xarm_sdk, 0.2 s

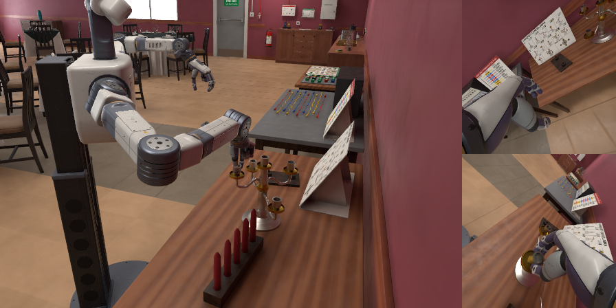R 473 -209 234, 0 -1 -100, 41 91 -1, 21, tips 15 29 124, 24 65 125, 5 65 125, -10 40 60, -21 40 54. L 429 400 373, 0 0 -100, -91 42 0, 55, tips 15 -12 125, 24 -82 125, 6 -82 126, -10 -40 66, -21 -39 59. Base. Camera 222 -1291 769, 19 90 -40, 98 -20 2
right.set_servo_cartesian([472.8, -208.9, 234.3, -179.5, 0.2, 155.8])
right.set_gripper_position(190)
right.move_thumb(14.6, 28.7, 124.0)
right.move_index(23.9, 65.5, 125.1)
right.move_middle(5.5, 64.8, 124.7)
right.move_ring(-9.6, 40.0, 59.7)
right.move_little(-21.1, 39.8, 54.1)
left.set_servo_cartesian([429.0, 399.8, 373.3, -179.9, 0.0, -115.1])
left.set_gripper_position(489)
left.move_thumb(14.7, -12.1, 124.7)
left.move_index(24.1, -82.2, 125.4)
left.move_middle(6.4, -82.4, 125.6)
left.move_ring(-10.2, -40.4, 66.0)
left.move_little(-21.2, -39.4, 59.2)
base.move(0.0, 0.0, 0.0)

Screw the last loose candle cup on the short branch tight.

right.set_servo_cartesian([473.1, -208.5, 234.3, -179.9, 0.1, 133.8])
right.set_gripper_position(59)
right.move_thumb(17.5, 40.8, 121.0)
right.move_index(22.9, 59.5, 123.1)
right.move_middle(6.5, 59.8, 122.7)
right.move_ring(-9.7, 40.6, 58.0)
right.move_little(-21.1, 40.8, 52.2)
left.set_servo_cartesian([429.3, 399.6, 373.1, -180.0, 0.1, -115.1])
left.set_gripper_position(490)
left.move_thumb(14.6, -12.1, 124.8)
left.move_ring(-10.3, -40.3, 66.0)
left.move_little(-21.6, -39.4, 58.5)
